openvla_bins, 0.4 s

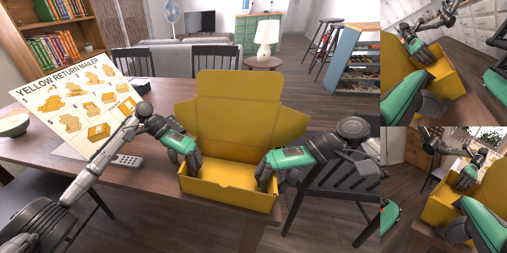R 207 166 445, -15 89 43, -96 -24 16, 4, tips 18 37 124, 21 57 125, 4 57 125, -13 56 121, -28 56 109. L -8 141 510, 19 92 36, -91 3 40, 5, tips 18 -37 124, 20 -57 125, 4 -57 124, -12 -56 121, -28 -61 109. Base. Head 18 22. Camera 1187, -8 -80 -60

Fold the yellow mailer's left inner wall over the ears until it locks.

131 123 134 128 128 128 18 128 112 133 128 136 130 128 131 129 127 131 129 127 130 128 130 124 132 128 127 127 20 129 141 132 128 122 130 128 125 129 128 126 129 128 126 128 128 128 128 128 128
